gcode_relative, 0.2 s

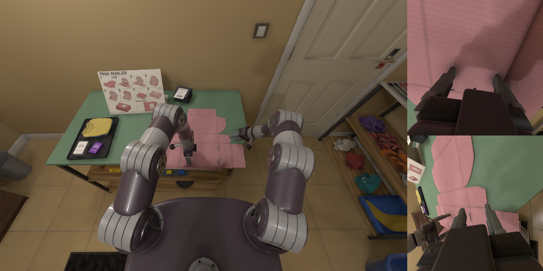R 579 -191 806, 30 62 -73, 1 -76 -65, 45. L 477 85 755, 0 0 -100, -100 1 0, 88. Base. Head 0 54. Camera 37 -2 1609, 57 0 -82, 0 -100 0

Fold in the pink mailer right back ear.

T2 G91 G1 X-12.5 Y-5.5 Z-1.0 A0.4 B0.0 C1.0 S88.0
